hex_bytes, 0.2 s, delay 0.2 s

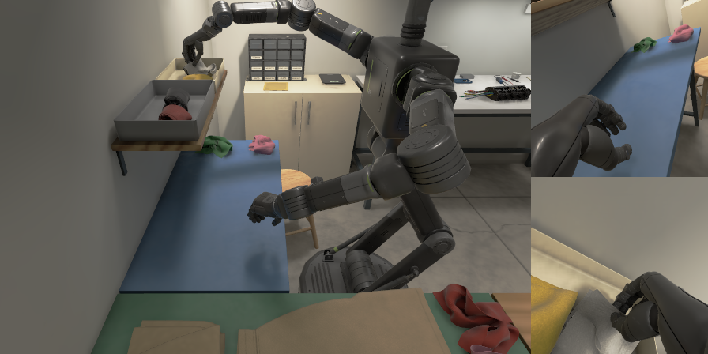R -289 338 1345, -14 99 3, -96 -15 23, 3, tips 16 41 122, 21 59 124, 4 60 126, -13 56 121, -28 58 109. L 11 636 748, -1 96 28, 72 20 -67, 22, tips 15 -28 125, 21 -65 125, 4 -66 126, -13 -66 122, -28 -68 109. Base. Camera 1538, 0 55 84, 100 0 0

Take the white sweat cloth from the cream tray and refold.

7EC7F07807CC8127CAFFF80080E8018037F07F97FE7F08018007F280080C7F7800800800800800800800C47800800800800800800800800800800800800800800800800800800
